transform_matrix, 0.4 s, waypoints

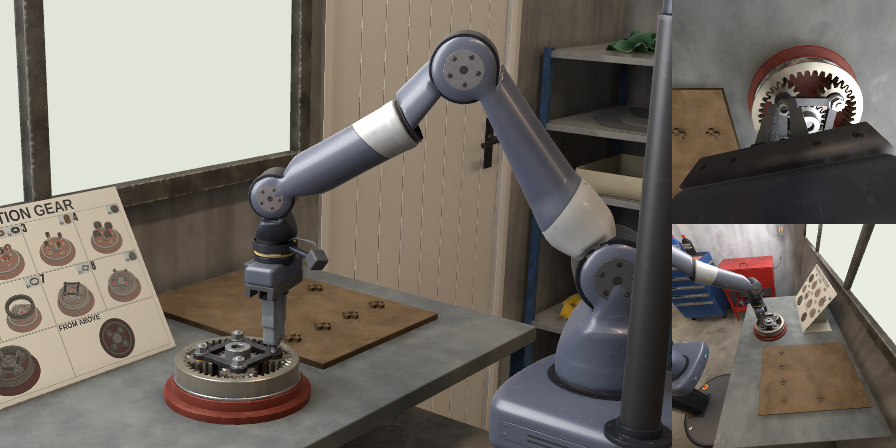R 494 253 98, 0 0 -100, -28 96 1, 16. Base. Camera -532 1414 673, 60 -76 -25, -78 -62 2
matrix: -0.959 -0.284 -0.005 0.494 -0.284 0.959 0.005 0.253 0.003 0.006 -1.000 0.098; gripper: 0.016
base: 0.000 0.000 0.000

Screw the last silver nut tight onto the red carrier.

matrix: -0.960 -0.278 0.000 0.494 -0.278 0.960 0.003 0.253 -0.001 0.003 -1.000 0.090; gripper: 0.000
